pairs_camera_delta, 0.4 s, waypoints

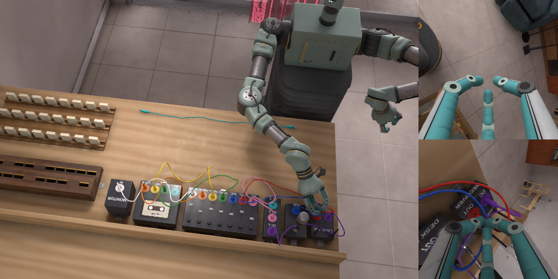R 409 264 1495, 40 88 25, 16 20 -97, 4, tips 0 -15 147, 6 -1 144, -8 2 144. L 754 -64 1698, 52 40 76, 85 -30 -42, 21, tips 0 19 147, 16 -10 147, -16 -9 147. Base. Camera 1511, 1 -50 -87

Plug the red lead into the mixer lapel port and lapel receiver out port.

R: position x=-1 y=+7 z=+17 rotation rx=+0.3 ry=-0.2 rz=+0.1 grip=-4 thumb thumb_x=+0 thumb_y=-1 thumb_z=+0 index index_x=-11 index_y=-2 index_z=-7 middle middle_x=+9 middle_y=-3 middle_z=-5 | L: position x=+0 y=+0 z=+0 rotation rx=+0.1 ry=-0.1 rz=+0.0 grip=+1 thumb thumb_x=+0 thumb_y=+0 thumb_z=+0 index index_x=+0 index_y=+0 index_z=+0 middle middle_x=+0 middle_y=+0 middle_z=+0 | base forward=+0 left=+0 turn_left=+0.0
